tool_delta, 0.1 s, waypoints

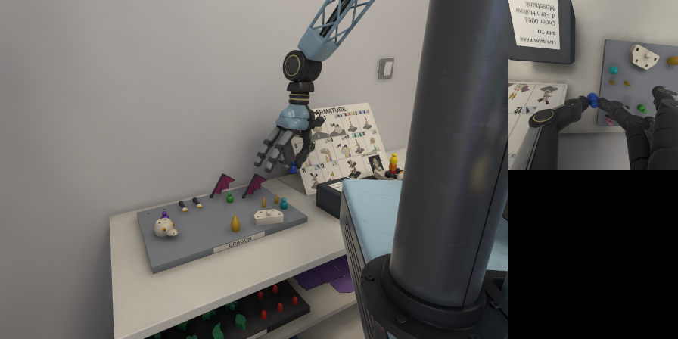R 109 272 817, -9 99 -4, -87 -10 -48, 12, tips 0 -19 176, 30 107 170, 0 16 178, -30 107 170. Camera 409, -1 34 94, 100 4 0

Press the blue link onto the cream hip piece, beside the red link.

R520446492500500500488t500506498i500500500m500490496r500500500
